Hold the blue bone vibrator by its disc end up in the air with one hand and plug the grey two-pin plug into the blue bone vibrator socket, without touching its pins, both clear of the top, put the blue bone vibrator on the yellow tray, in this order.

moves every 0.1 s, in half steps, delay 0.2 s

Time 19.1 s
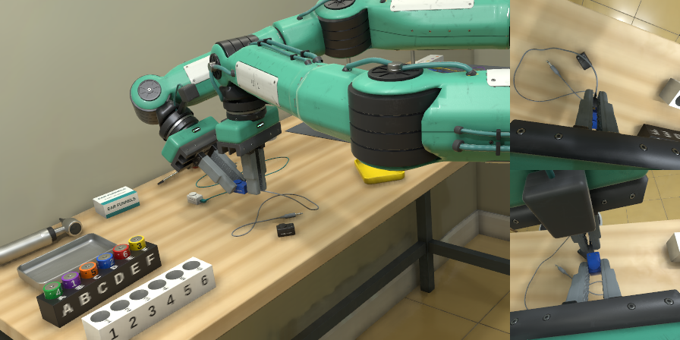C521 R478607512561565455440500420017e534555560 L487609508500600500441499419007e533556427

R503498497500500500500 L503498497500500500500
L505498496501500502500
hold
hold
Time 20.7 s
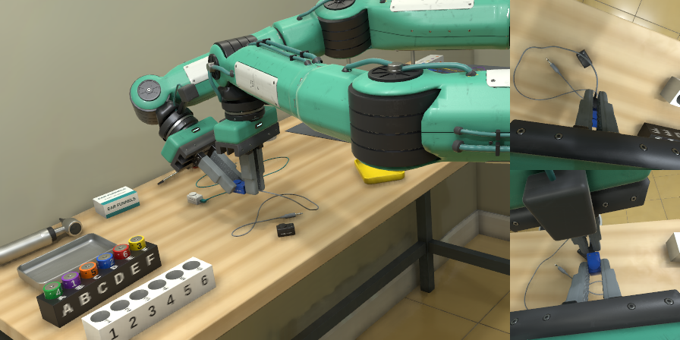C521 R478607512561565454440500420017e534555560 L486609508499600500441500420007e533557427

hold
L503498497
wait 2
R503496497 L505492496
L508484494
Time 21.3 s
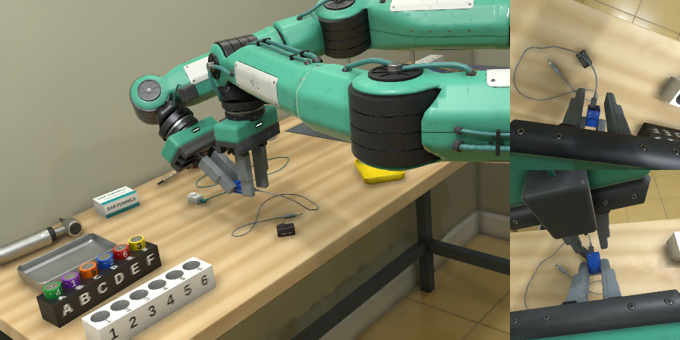C521 R478608513561565455440500420017e534555560 L486609508499600500441500420028e533557427

L514470489
L522458482
L539450471
R504498499 L554446462
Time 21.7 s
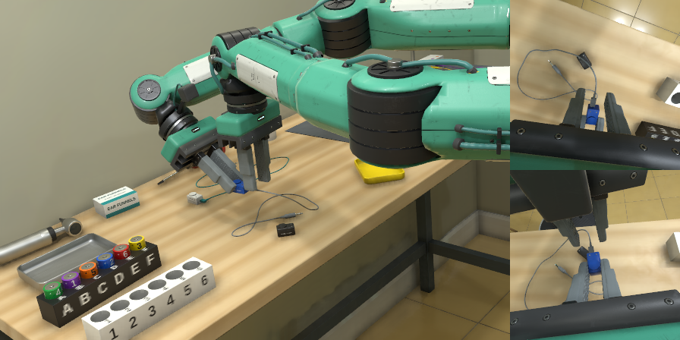C521 R478607513561565455440500420017e534555560 L488605507499600500441500420028e532555425

R510498502 L564450451e492474429
R516498507 L565456450
R529498517500502500500 L560464457
R540500527 L549472466
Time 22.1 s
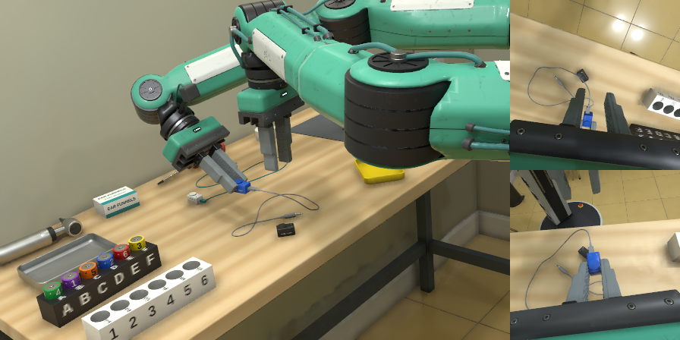C521 R479608513561565455440500420017e535555561 L499595499498600500440499420028e530550412

R551502538499504498500 L534480475
R562502545499504498500e543488573 L520488484
R569502550500504500500e549488576 L511494491
R570502549500504500500e550494572
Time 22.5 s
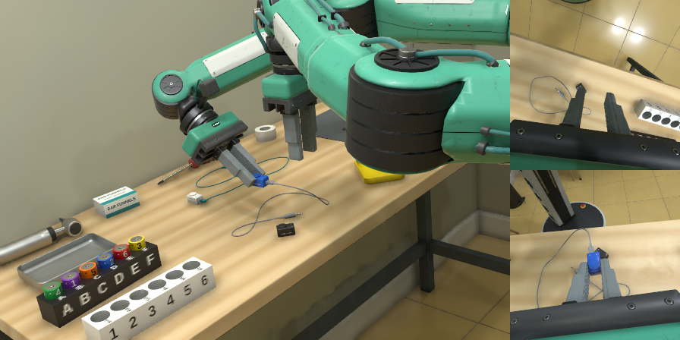C521 R488608520560565453439500421017e540553573 L507590492499600500441499420028e530547403

R569504550499506498500e556498570
R570504552e557496564
R569502550500504500500
R569502550500504500500
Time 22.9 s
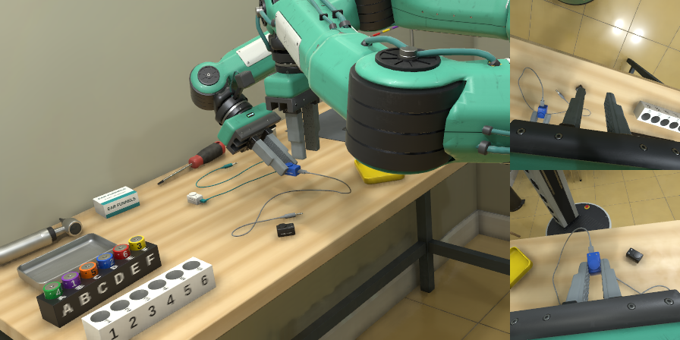C521 R502609531558564451436499423017e553551590 L508589492499600500441500420028e530547402

R569502550500504500500
R569504550500504497500
R570504549500504497500
R570504549500504500500e568504543
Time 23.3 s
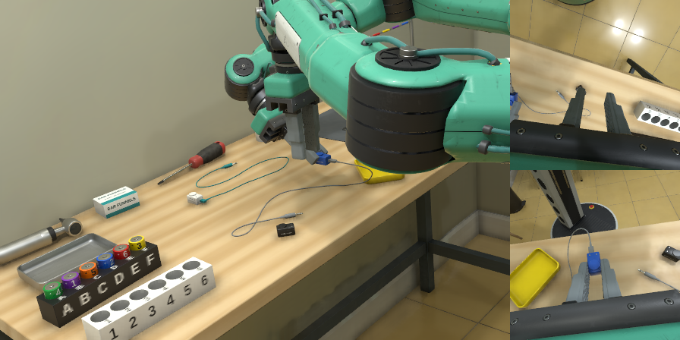C521 R516611542557565449433499425017e567551603 L508589492499600500440500420028e530547402

R569502550500504500500
R569502550500504500500
R569508550
R566512547500504500500
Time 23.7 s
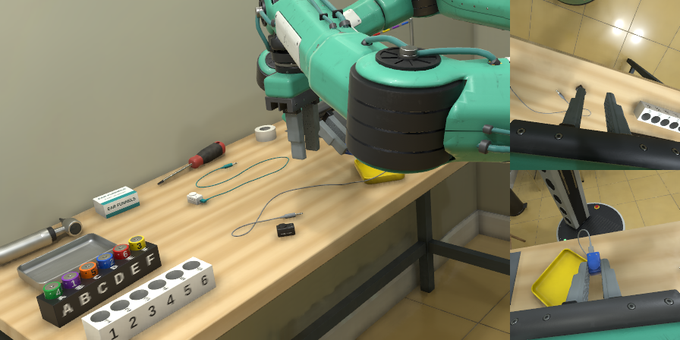C521 R531612553555564447431500428017e583552613 L508589492499600500441500420028e530547401

R550522537
R533532522500502497500
R515536509500502497500
R504532502
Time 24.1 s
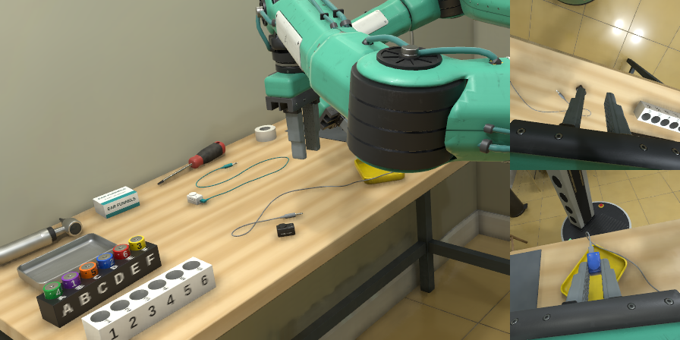C521 R543617562554564445429500430017e599556620 L508589492499600500440500420028e530547401

R502522499501502502500
R503512497
R503504497
hold
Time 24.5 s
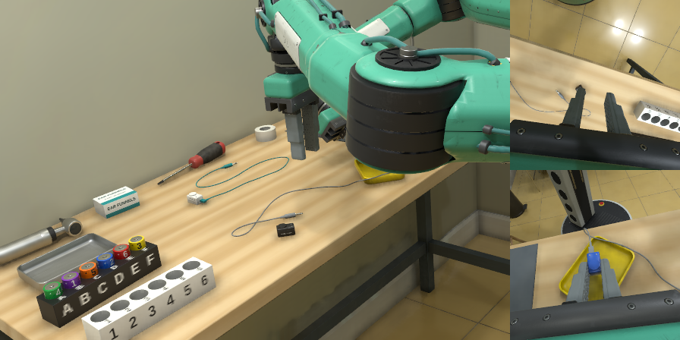C521 R544623563554564445428500431017e599557620 L508589492499600500441500420028e530547401

hold
hold
R500498500
R500502503
R500508503
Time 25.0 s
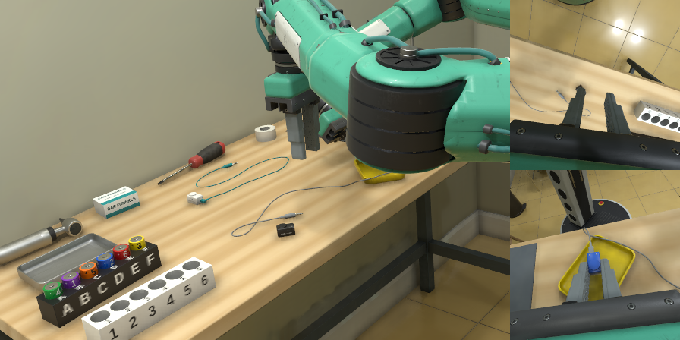C521 R544623563553564445428500431017e599558620 L508589492499600500440500420028e530547401

R500508503
R498508504
R498508504
R500508503
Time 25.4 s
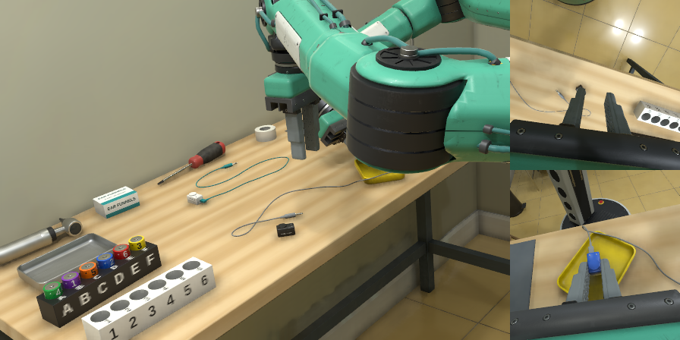C521 R543625564553564445428500431017e598558620 L508589492499600500441500420028e530547401

R501508502
R502508499
R502508499e488494494
R502498499e494500499
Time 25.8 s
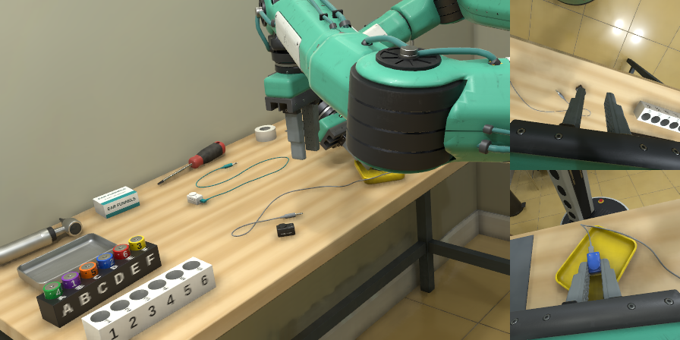C521 R543627564553564445428500431017e598558620 L508589492499600500441500420028e530547401

hold
hold
hold
hold
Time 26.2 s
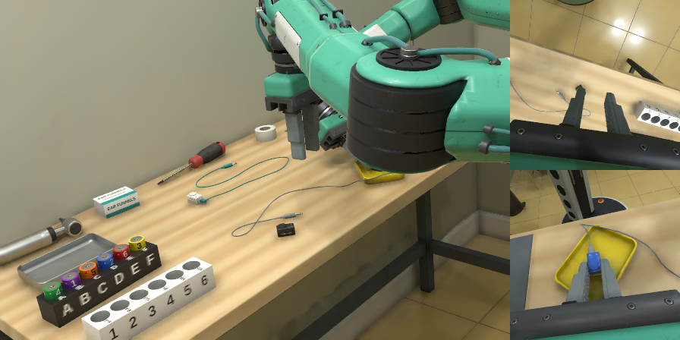C521 R543627565553564445428500431017e597558619 L508589492499600500441500420028e530547401

hold
R503498497500500500514
hold
hold
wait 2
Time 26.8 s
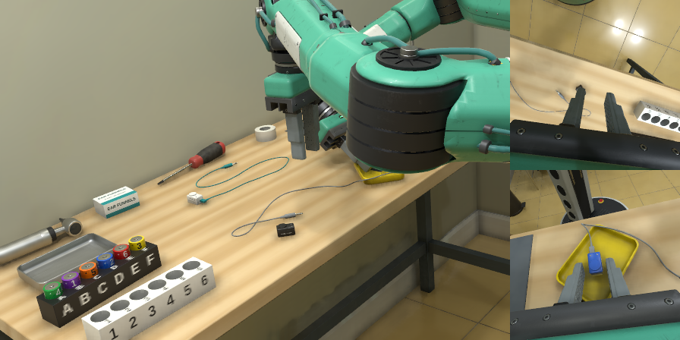C521 R543627564553564444428500431031e597558620 L508589492499600500440500420028e530547401

hold
R500492500
R498486501
R495474504
R491462508
R486448514
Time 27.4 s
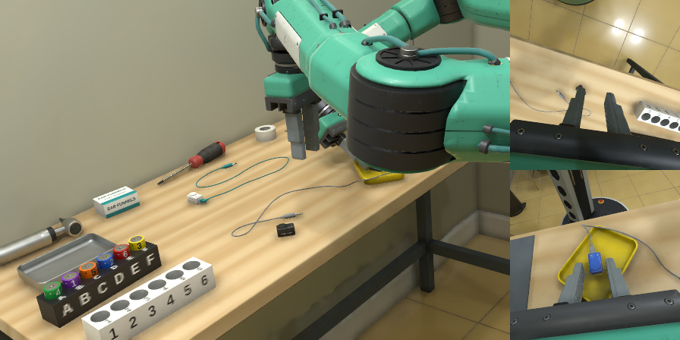C521 R542626565553564445428500431031e598558620 L508589492499600500441500420028e530547401

R481438521
R476432524
R474430526
R478438523
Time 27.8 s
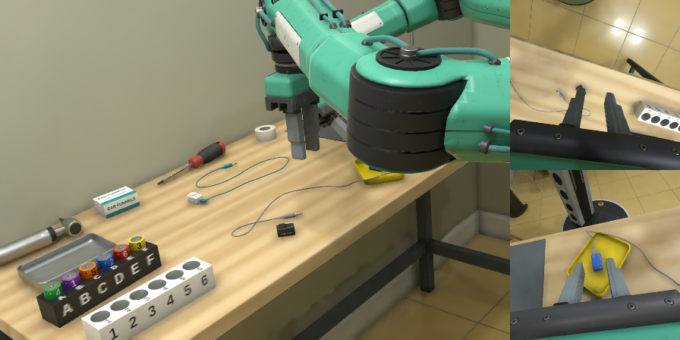C521 R539614569553564444428500431031e598557620 L508589492499600500441500420028e530547401

R484450518
R489466512
R494478505
R498490501
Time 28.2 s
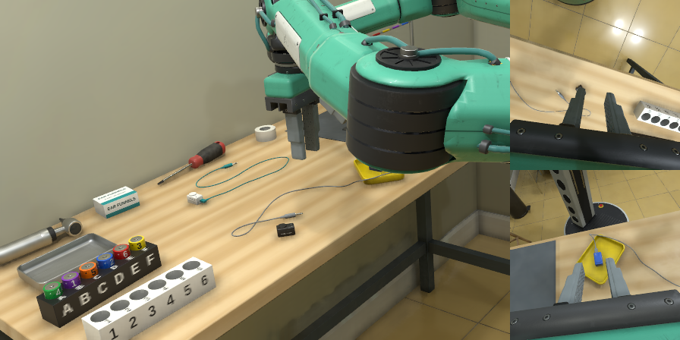C521 R534602574553564444428500431031e596554619 L508589492499600500441500420028e530547401

hold
hold
hold
hold
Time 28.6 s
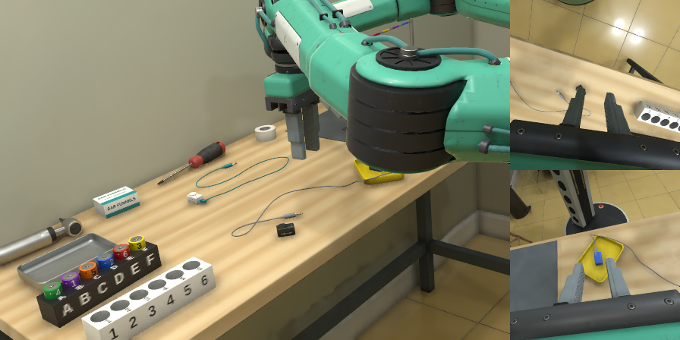C521 R533601574553564444428500431031e596554619 L508589492499600500441500420028e530547401

hold
hold
hold
hold
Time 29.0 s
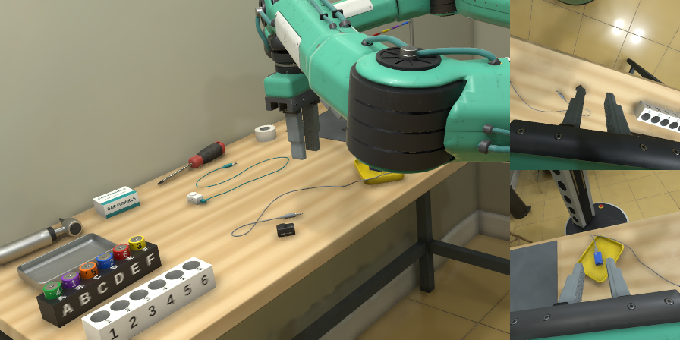C521 R533601574553564444428500431031e596554619 L508589492499600500441500420028e530547401

hold
hold
hold
hold
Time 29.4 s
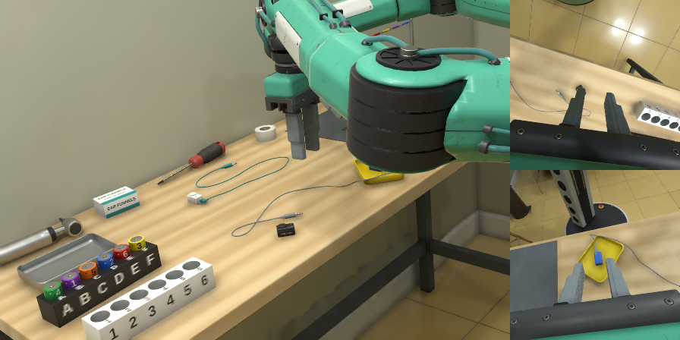C521 R533601574553564444428500431031e596554619 L508589492499600500441500420028e530547401

done
